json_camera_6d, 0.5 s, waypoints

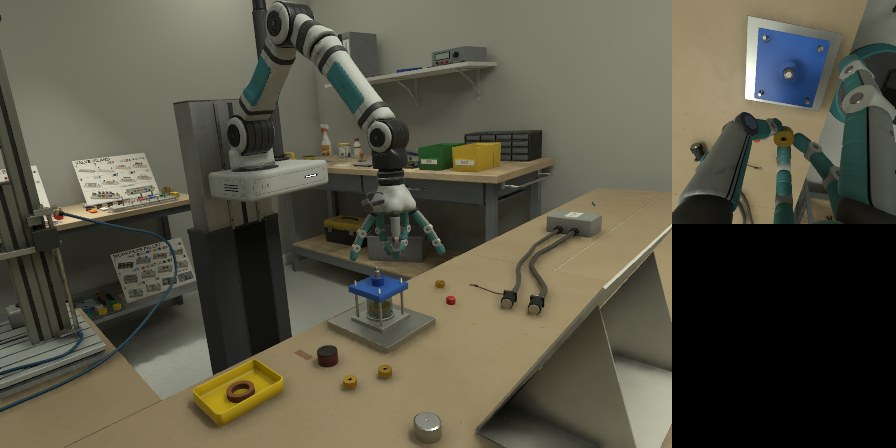R 134 58 978, 9 98 19, 5 -19 98, 20, tips 0 -18 146, 93 -31 143, 11 15 147, -11 15 146, -95 -31 143. Camera 465, -8 -97 -25
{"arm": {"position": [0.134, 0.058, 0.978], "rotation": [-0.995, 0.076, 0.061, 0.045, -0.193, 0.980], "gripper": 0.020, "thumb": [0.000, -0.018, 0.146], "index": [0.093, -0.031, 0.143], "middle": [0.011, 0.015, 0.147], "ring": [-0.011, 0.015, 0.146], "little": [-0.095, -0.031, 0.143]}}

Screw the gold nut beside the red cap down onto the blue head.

{"arm": {"position": [0.089, 0.076, 0.980], "rotation": [-0.898, 0.144, -0.416, -0.432, -0.112, 0.895], "gripper": 0.005, "thumb": [0.000, -0.009, 0.142], "index": [0.089, -0.029, 0.145], "middle": [0.005, 0.008, 0.143], "ring": [-0.006, 0.009, 0.143], "little": [-0.090, -0.029, 0.145]}}
